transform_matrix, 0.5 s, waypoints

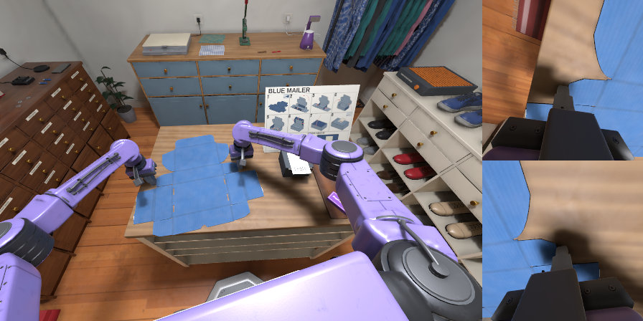R 596 -147 873, 0 8 -100, -5 -100 -8, 0. L 614 237 873, 0 -8 -100, -5 -100 8, 0. Base. Head -16 52. Camera 123 -20 1536, 59 -17 -79, -27 -96 0
right matrix: 0.999 -0.051 0.003 0.596 -0.051 -0.996 0.076 -0.147 -0.001 -0.076 -0.997 0.873; gripper: 0.000
left matrix: 0.999 -0.047 0.000 0.614 -0.046 -0.996 -0.078 0.237 0.004 0.078 -0.997 0.873; gripper: 0.000
base: 0.000 0.000 0.000
head: -0.274 0.907

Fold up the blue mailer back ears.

right matrix: 0.999 -0.049 0.018 0.595 -0.052 -0.952 0.300 -0.142 0.002 -0.301 -0.954 0.888
left matrix: 0.999 -0.052 -0.014 0.614 -0.053 -0.952 -0.302 0.232 0.002 0.302 -0.953 0.888
